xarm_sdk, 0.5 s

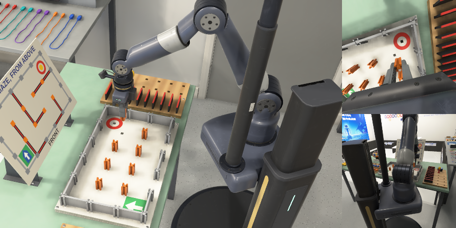R 265 444 99, 0 0 -100, 85 -53 0, 17. Base. Camera -840 743 1168, 67 -30 -68, -35 -94 7
arm.set_servo_cartesian([264.8, 444.3, 99.5, 179.8, 0.0, 57.7])
arm.set_gripper_position(134)
base.move(0.0, 0.0, 0.0)

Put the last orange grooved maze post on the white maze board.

arm.set_servo_cartesian([249.3, 454.4, 69.3, 180.1, -0.2, 57.8])
arm.set_gripper_position(3)
